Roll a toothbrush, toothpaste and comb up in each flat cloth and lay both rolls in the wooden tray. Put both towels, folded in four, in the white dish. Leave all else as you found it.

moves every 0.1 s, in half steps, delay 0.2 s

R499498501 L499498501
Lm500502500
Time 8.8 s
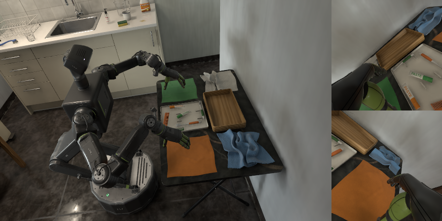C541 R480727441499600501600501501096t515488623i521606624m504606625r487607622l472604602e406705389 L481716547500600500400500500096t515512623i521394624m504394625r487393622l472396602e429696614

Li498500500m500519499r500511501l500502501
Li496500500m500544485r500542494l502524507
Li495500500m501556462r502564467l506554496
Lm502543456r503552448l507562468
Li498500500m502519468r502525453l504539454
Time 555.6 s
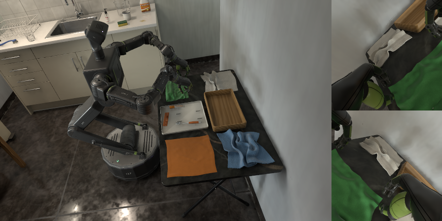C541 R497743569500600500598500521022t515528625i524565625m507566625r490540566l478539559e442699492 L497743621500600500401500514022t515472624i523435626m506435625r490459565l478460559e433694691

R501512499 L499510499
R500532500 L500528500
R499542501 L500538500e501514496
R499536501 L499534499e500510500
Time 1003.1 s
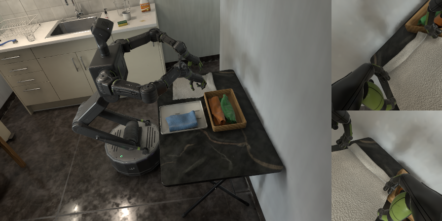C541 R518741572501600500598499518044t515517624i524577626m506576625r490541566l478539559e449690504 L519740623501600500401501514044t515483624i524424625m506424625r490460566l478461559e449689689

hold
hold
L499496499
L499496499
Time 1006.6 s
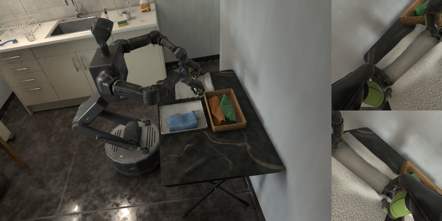C541 R518754573500600500600500507005t516540621i523560624m506560623r490541557l479541552e450696506 L518752623500600500401500515003t516459621i523441624m506441623r490459557l479459552e449694689

Rt500506498r499501499 Lt500493498i499505499m499504499r499499499
Ri499495499r500502499 Lr500498499
Rt500507498i499495499m499495499
Ri500494499 Lt501493498i500505499m500504499
Rt500508497
Rt501509497i499494498m500495498 Lt501492497i499506498
Ri499494498 Lt500491497i499506498m500504498
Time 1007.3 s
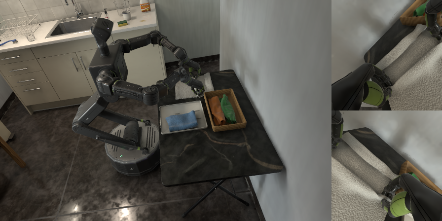C541 R518753572500600500600500507003t516540622i523558625m506558624r490543556l478542551e450696506 L518752623500600500401500515000t516459622i523443625m506444624r490457556l478458551e449694689

Rm500495498
Lm500504498
hold
R497498500 L499498501
R497486500 L497488500
R499474499 L499474499
R499464499m500495498 L499464499m500504499
R499460499t500510497 L497460497i499507498
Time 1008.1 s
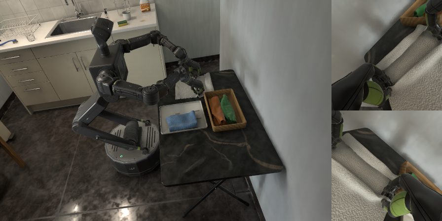C541 R518751572500600500600500507003t516540622i523558625m506557624r490543556l478542551e450695506 L518750623500600500401500515000t516458622i524443625m506444624r490457556l478458551e449693689

R499458499 L496458499
R496456499 L496456499t500490497m500505498
R494456497500498500500i499493498m500494498 L496454499
R494452497e497474494 L493454499e500490500
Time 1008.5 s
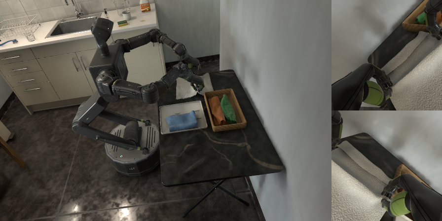C541 R518743572500600500600500507003t516540623i523558625m506558625r490543556l478542551e449691505 L518741622500600500401500515000t516459623i524444625m506445624r490457556l478458551e449690689

R491452497500498500500t500510496e497472494 L491450497i498507498e500470497
R489450498500498500500t500511496i499492497m499494497 L490452499500498500500t500489496m499506498e499464499
R487452496 L489450498i498508497e499476499
R489448498500498500500 L489448498e499480499
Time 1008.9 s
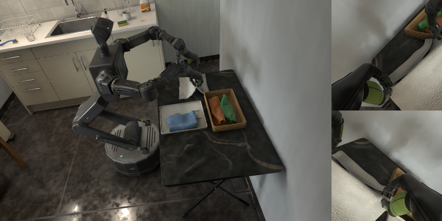C541 R516733571500600500600500509002t516540623i524558625m507557625r490543556l478542551e449686504 L517731622500600500401500514000t516458623i523444625m506445624r490457556l478458551e448684690

R487452499 L486452498i499508497
R484452496500498500500 L486452498m500506497
R480448495 L480450498
R474446495 L473446497
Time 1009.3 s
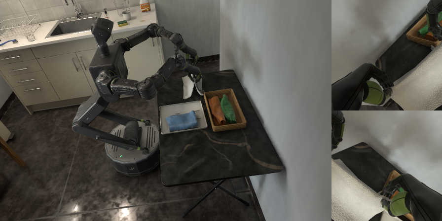C541 R514722571500600500599500510002t516540623i524557625m506557625r490543556l478542551e447681502 L514721622500600500401500514000t516459623i524444625m506445625r490457556l478458551e447679690

R465444497 L464444494500498500500
R456444494 L457444496
R450448494e483470484 L452446496e487468507
R447454494 L449452496e486470509
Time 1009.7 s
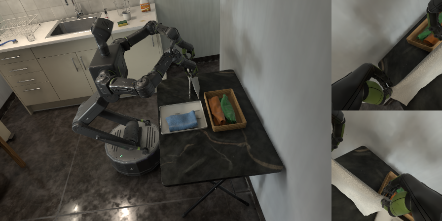C541 R507710570500600500599500510002t516540623i524557625m506557625r490543556l478542551e445676500 L507709621501600500401501514000t516459623i524444625m506445625r490457556l478458551e446674691

R449464496 L449464496e489478509
R450476497 L450476494e490486510
R453488497 L453488497e490490510
R455496499 L455496499
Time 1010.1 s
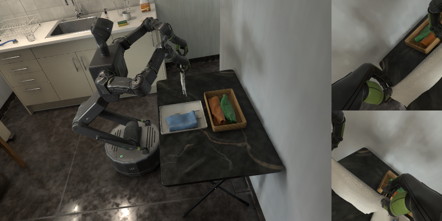C541 R496703569501600500599499510002t516540623i524557625m506557625r490543556l478542551e441671496 L496702620501600500401501514000t516459623i524444625m506445625r490457556l478458551e443669693

R456498500 L456498497
R456498500 L455498499
R455498499 L455498499
R453498500 L455496499
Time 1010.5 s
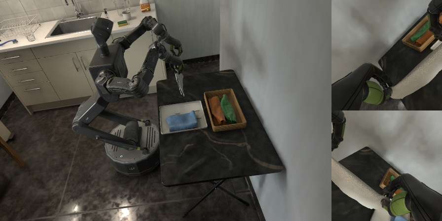C541 R486703568500600500599500510002t516540623i524557625m506557625r490543556l478542551e438671493 L486701619500600500401500513000t516459623i524444625m506445625r490457556l478458551e441668696

R455498499 L455496499
R456498500 L455498499
R456498500 L455500499
R455498499 L456498500
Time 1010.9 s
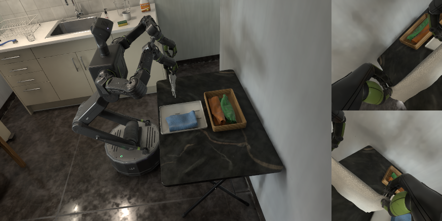C541 R477703568500600500599500510002t516540623i524557625m506557625r490543556l478542551e436670491 L477701619501600500401501514000t516459623i524444625m506445625r490457556l478458551e439667697

R455498499 L456496500e490488505
R458498501 L458498498e490486505
R473498502 L473498499
hold
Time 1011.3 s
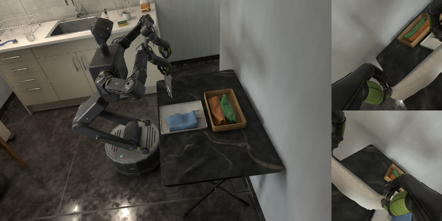C541 R467703568500600500599500510002t516540623i524557625m506557625r490543556l478542551e435669489 L467701619501600500401501513000t516459623i524444625m506445625r490457556l478458551e437665699

hold
hold
hold
hold
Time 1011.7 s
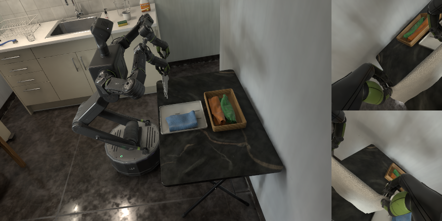C541 R466703568500600500599500510002t516540623i524557625m506557625r490543556l478542551e434669489 L466701619500600500401500513000t516459623i524444625m506445625r490457556l478458551e437664699

R497498500 L496500499
hold
R497500500
hold
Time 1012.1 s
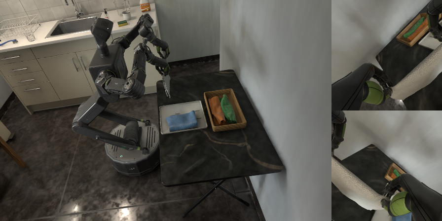C541 R466703568500600500599500510002t516540623i524557625m506557625r490543556l478542551e434669489 L466702619500600500401500514000t516459623i524444625m506445625r490457556l478458551e437664698

R497498500
hold
hold
hold
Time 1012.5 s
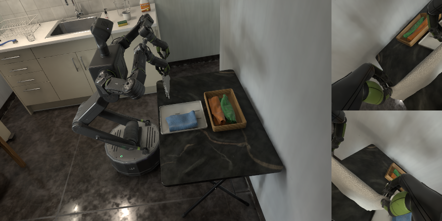C541 R466703568500600500599500510002t516540623i524557625m506557625r490543556l478542551e434669489 L466702619500600500401500514000t516459623i524444625m506445625r490457556l478458551e437664698

hold
hold
hold
hold
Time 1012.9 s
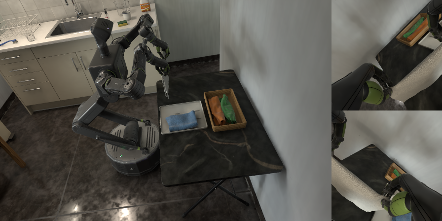C541 R466703568500600500599500510002t516540623i524557625m506557625r490543556l478542551e434669489 L466702619500600500401500514000t516459623i524444625m506445625r490457556l478458551e437664698

hold
hold
hold
hold
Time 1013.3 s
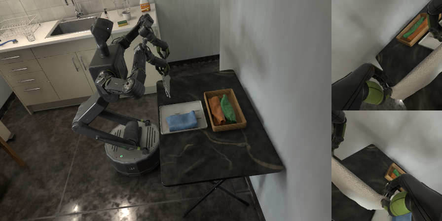C541 R466703568500600500599500510002t516540623i524557625m506557625r490543556l478542551e434669489 L466702619500600500401500514000t516459623i524444625m506445625r490457556l478458551e437664698

hold
hold
R499512501 L499512501
R500526500e500508497 L499526501
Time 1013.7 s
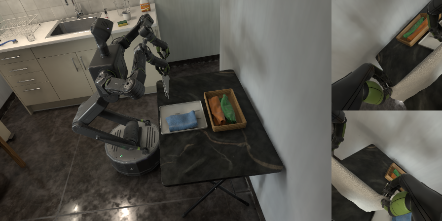C541 R466703568500600500599500510002t516540623i524557625m506557625r490543556l478542551e434669489 L466702619500600500401500514000t516459623i524444625m506445625r490457556l478458551e437664698

R500532500e498510493 L500532500
R501528499 L501530499
R503526500 L503526500
R506522500 L504522501
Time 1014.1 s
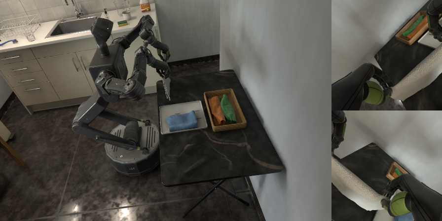C541 R467709568500600500599500510002t516540623i524557625m506557625r490543556l478542551e435671488 L467708619500600500401500513000t516459623i524444625m506445625r490457556l478458551e438668699

R513518501 L513520501
R521518501 L521520501
R531516499 L530516501
R537516499 L537514502
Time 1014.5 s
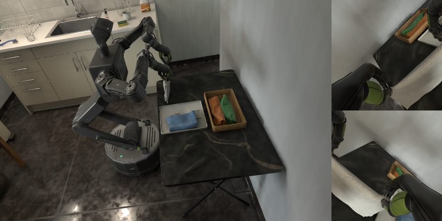C541 R470714568500600500599500510002t516540623i524557625m506557625r490543556l478542551e436675488 L470713619500600500401500513000t516459623i524444625m506445625r490457556l478458551e439671699

R538516500 L540516502
R540516502 L538518500
R538516500 L537518499
R535516500 L535518500
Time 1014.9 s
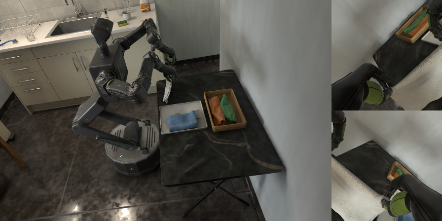C541 R479718568500600500599500510002t516540623i524557625m506557625r490543556l478542551e437678489 L479717619500600500401500514000t516459623i524444625m506445625r490457556l478458551e441674698

R533518500501500501500 L534518502500500503500
R530520501502500504500 L531520502500500506500e507506493
R528522499500500506500 L527522501499500507500
R527522501499500507500 L527522501499500507500
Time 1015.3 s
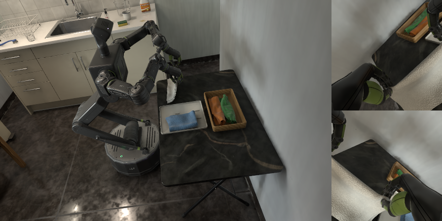C541 R486723568498600500599502510002t516540623i524557625m506557625r490543556l478542551e439681491 L486722619497600500401497514000t516459623i524444625m506445624r490457556l478458551e443677697

R524524501499500507500 L524524501499500507500
R520522499500500506500e507504510 L518522501500500506500
R511512500502500504500m500494497 L510514501
hold
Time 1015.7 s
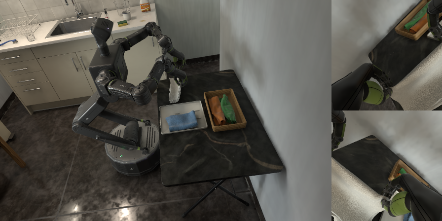C541 R492729568492600500599508510002t516540623i524557625m506557625r490543556l478542551e441683493 L492727619492600500401492514000t516459623i524444625m506445624r490457556l478458551e444680695

hold
R497498500
R501500499 L503500500
R514512500499500504500 L516512501499500504500
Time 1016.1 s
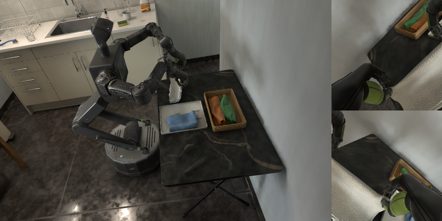C541 R492729568491600500599509511002t517540623i524557625m507557625r490543556l478542551e441683493 L492728619491600500401492514000t516459623i524444625m506445624r490457556l478458551e445680695

R530526501500500508500 L527526501499500510500
R535534500500500511500 L533532500500500511500
R534534499500500511500 L534534502500500511500
R530530501500500511500 L531532499500500511500
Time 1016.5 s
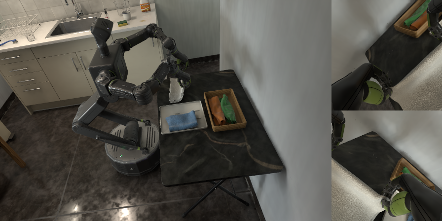C541 R498734568485599500598515511002t517540623i524557625m507557625r490543556l478542551e444685496 L498733619486599500402486513000t516459623i524444625m506445624r490457556l478458551e447683692

R530532501499500513500 L530532501500500511500
R530532501499500513500 L527532501499500513500
R527530501500500511500 L526532502499500513500
R523528499502500510500 L524528501500500511500
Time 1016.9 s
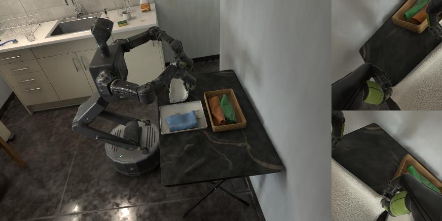C541 R504742568475597500596524511002t517540623i524557625m507557624r490543556l478542551e447689502 L504741619476597500404476514000t516459623i524444625m506445624r490457556l478458551e450687687

R520526499500500508500 L520526499500500508500e512510476
R516524501500500508500 L517524499500500508500e511508477
R513520501500500508500 L513522501499500507500
R506514500 L506514503
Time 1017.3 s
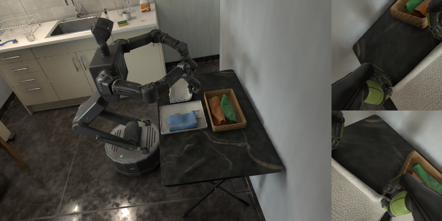C541 R509748568468595500594532511002t517540623i524557625m507557624r490543556l478542551e450691506 L509747619468595500406468514000t516459623i524444625m506446624r490457556l478458551e452690682

L500500500500500500500
hold
hold
hold
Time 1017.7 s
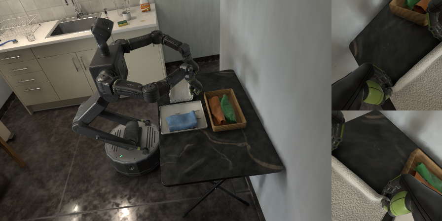C541 R510750568466594500594534511002t517539623i524557625m507557624r490543556l478542551e451693508 L510749619466594500407466514000t516459623i524444625m506446624r490457556l478458551e453691681

R500498500
L501498501
hold
hold
hold
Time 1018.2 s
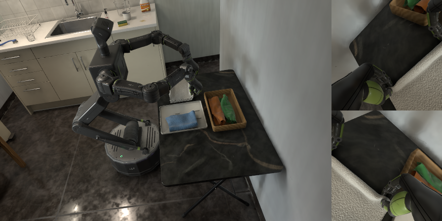C541 R510750568466594500594534511002t517539623i524557625m507557624r490543556l478542551e451693508 L510749619466594500407466514000t516459623i524444625m506446624r490457556l478458551e453691681

hold
R500496500t500509497i499495498m499496498r500499501 L500496500t500491496i499506498m500503498r500500501
Rt499499500i499503500m500503500r500498503l500500502 L501496501t500502499i500497499m500495500r500501502l500500502
R503496500t499487501i500511501m500512501r500499505l501497505 L504496501t499514501i500488500m500486501r500501505l501502504
R506496500t499483502i500513501m500514501r500498506l501498505 L504496501t499518501i500485500m500484501r500502505l501503507
R507496501t499484501i500511500m500512501r500499504l500499503 L506496500t499517502i500487501m500487501r500501504
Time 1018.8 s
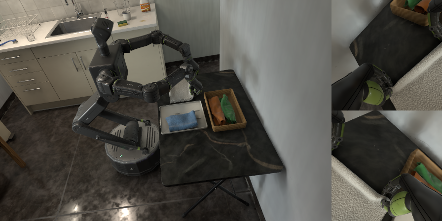C541 R511750568466594500594534511008t516537623i523561625m506560625r490542559l478541553e451693508 L511748619466594500407466514006t516462623i524441625m506441624r490458558l478459553e453691680

R507496501t499492500m500505500r500500502l500500502 L506496500t500509500m500494500l500501504
R508494500r500500502l500500502 L508494500t500503500r500500502
R510492501r500500502 L511492500r500500502l500500502
R511488500r500500502l500500502 L511488500r500500502
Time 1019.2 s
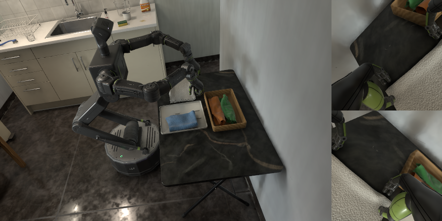C541 R513749568466594500593534511034t515522624i523571625m506571625r490541563l478539557e451693510 L513748619466594500407466514034t515478624i524429625m506428625r490459562l479461559e453691679

R510484498t500499500i500501500m500501500r500500502 L510486501t500501500i500499500m500499500r500500502
R506478500500500494500 L507478501501500496500
R503470500500500492500r500499501l501500501 L503470500501500490500r500501501
R500460500500500489500e494476492 L500460500500500489500r500501501
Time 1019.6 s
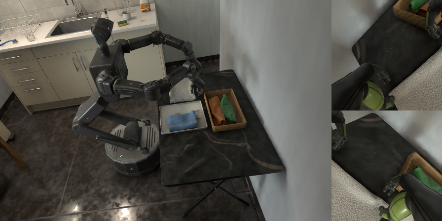C541 R515746568467595500594532511035t515522624i523572625m507572625r490541565l478539559e452691511 L515745619467594500407467514036t515478624i524428626m506428625r490459565l478461560e454690677

R497454500500500486500t500495500i500505500m500505500 L497454500498500487500t500505500i500495500m500495500
R492450500499500483500 L492448500499500483500
R483446501499500480500 L486446500501500479500e488466524
R475440501501500479500 L476442499501500479500e482464530
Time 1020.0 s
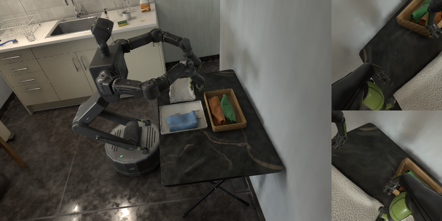C541 R515737568477597500597522511042t515518624i523576625m507576625r490540566l479539560e450686507 L515736619477597500404478514043t515482624i524424626m506424625r490460566l479461560e452686681

R470442499501500479500 L470442499501500479500
R480464501500500486500 L480462501
R493486502 L493486502500500497500
R500500500
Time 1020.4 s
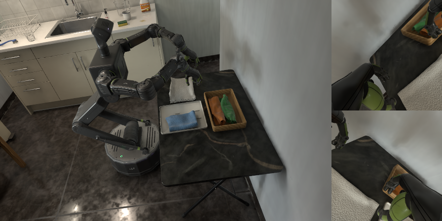C541 R511726568492600500599508511045t515517624i523577625m507577625r490540566l479539560e446682501 L511725619492600500401492514046t515483624i524423626m506422625r490460566l479461560e449679687

hold
hold
hold
L496496499
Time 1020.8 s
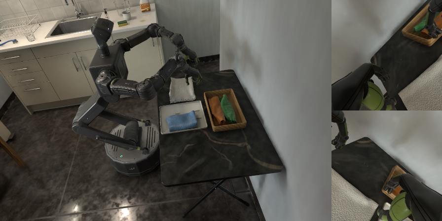C541 R511727568492600500599508511045t515517624i523577625m507577625r490540566l479539560e447682501 L512725619491600500401491514046t515483624i524423626m506422625r490460566l479461560e449679687

hold
L496498499
L497498500
hold
hold
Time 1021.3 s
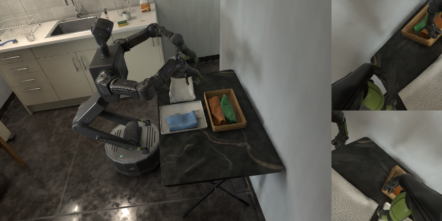C541 R511727568492600500599508511045t515517624i523577625m507577625r490540566l479539560e447682501 L511725619491600500401491514046t515483624i524423626m506422625r490460566l479461560e449679687

R472498501501486499500 L496498499500514497500
R446498502501470496500 L496498496498528496500
R439498503501464496500 L494498495497534494500
R442498506501464496500e475502465 L496498493497534494500
R444500507501464496500 L496502493498534496500
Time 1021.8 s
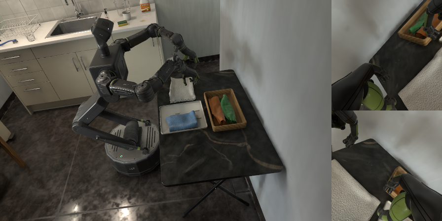C541 R504727568494600499597506525045t515517624i523577625m507577625r490540566l479539560e442684495 L511725618493600501404493527046t515483624i524423626m506422625r490460566l479461560e448681690

R446502507501464496500 L497502492498534496500
R452504510503464497500 L495502490498534496500
R458502510503466497500 L494500489498534496500
R461502510501466496500 L494502489498534496500
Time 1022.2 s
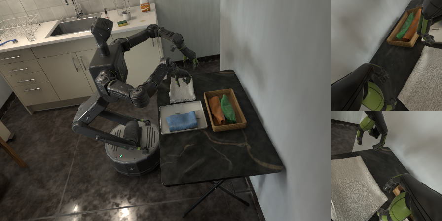C541 R492727569497600499586503550045t515517624i523577625m507577625r490540566l479539560e437685488 L510726617497600501414497551046t515483624i524423626m506422625r490460566l479461560e447684692

R465502511501464496500 L495502487498532496500
R468504514501464499500 L497504486499532499500
R471506516500468500500 L494504483499532499500
R474508522500468500500 L494508480500532500500
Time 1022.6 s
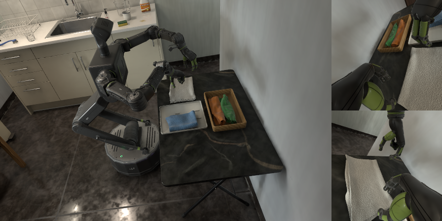C541 R485728572500600500570500572045t515517624i523577625m507577625r490540566l479539560e434687485 L510727614500600500430500571046t515483624i524423626m506422625r490460566l479461560e448687691

R474510528500468500500 L494512478500532500500
R477512530500468500500e513504512 L494514475500532500500e507514487
R478514532500468500500 L492516473500532500500e513512474
R481516532500470500500 L494516472500532500500e513514471
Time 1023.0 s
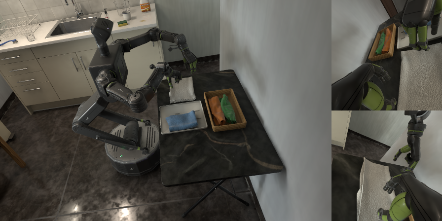C541 R479731577501600500550500586045t515517624i523577625m507577625r490540566l479539560e436689487 L509729609500600500449500586046t515483624i524423626m506422625r490460566l479461560e450690687

R484518532500470500500 L495518470500532500500
R488516530500468500500 L496518472500532500500
R492516529500468500500 L496518475500530500500
R495520526500476500500 L497518477500524500500
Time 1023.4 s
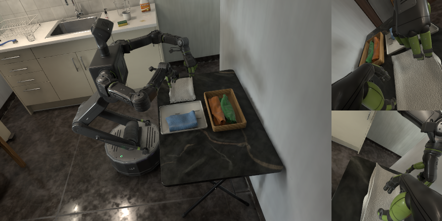C541 R475735584501600500528500596045t515517624i523577625m507577625r490540566l479539560e440692491 L508733603500600500472500596046t515483624i524423626m506422625r490460566l479461560e453693680

R496522524500482500500 L497520477500518500500
R496522524500484500500e515512522 L497522477500516500500
R496524521500486500500e513508521 L498524479500516500500
R498526520500486500500 L499526477500516500500
